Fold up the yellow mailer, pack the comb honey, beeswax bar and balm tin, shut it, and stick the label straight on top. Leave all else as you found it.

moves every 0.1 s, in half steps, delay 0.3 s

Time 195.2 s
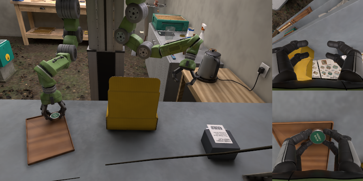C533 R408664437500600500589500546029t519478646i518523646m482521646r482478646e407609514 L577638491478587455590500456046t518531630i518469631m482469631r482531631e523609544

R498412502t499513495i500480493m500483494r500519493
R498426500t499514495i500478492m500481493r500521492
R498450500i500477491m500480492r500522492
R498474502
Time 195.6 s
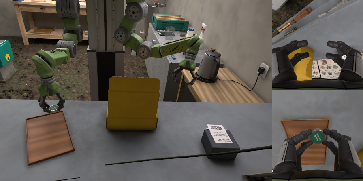C533 R408649437500600499589500546028t519479646i518523646m482521646r482478646e407604513 L577638491478587455590500456046t518531630i518469631m482469631r482531631e522608544

hold
R500500502
hold
R502498502
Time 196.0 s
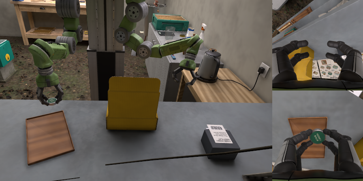C533 R408640437500600500589500546027t519479646i518522646m482520646r482478646e407597512 L577638491478587455590500456046t518531630i518469631m482469631r482531631e522608544

R514498507500504500500
R533500515500510500500
R562498523500516500500e517504515
R588498533500520500500e525510516
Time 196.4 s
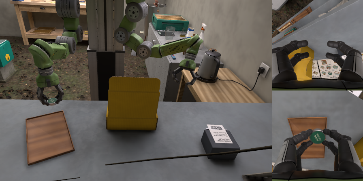C533 R409640437500600500589500546026t519480646i518522646m482520646r482478646e407597512 L577638491478587455590500456046t518531630i518469631m482469631r482531631e522608544

R602498536500524500500e527506518
R607498538500526498500e527504514
R609500540502528498500e529500510
R609500538502528498500e530496506
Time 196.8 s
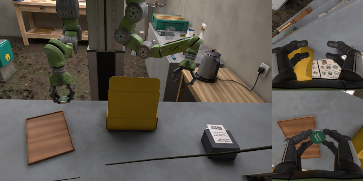C533 R423640442499600500594501534027t519479646i518522646m482521646r482478646e410598515 L577638491478587455590500456046t518531630i518469631m482469631r482531631e523608544

R610498536500526498500e534500501 Le500496500
R610500532500522498500e537498495
R612500525500514498500e543490485
R613498517500508498500
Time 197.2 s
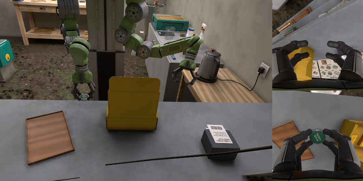C533 R447640450499600500599501515028t519478646i518522646m482522646r482478646e417598518 L577638491478587455590500456046t518531630i518469631m482469631r482531631e523608544

R612498510
R612498506
R606498500
R594502497
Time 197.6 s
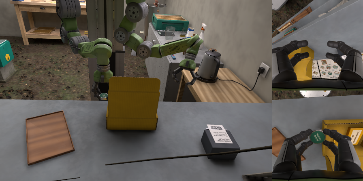C533 R471640454499600500600501505028t519478646i518522646m482522646r482478646e426596515 L577638491478587455590500457046t518531630i518469631m482469631r482531631e522608544

R569514493
R539530489
R511550491
R490562495
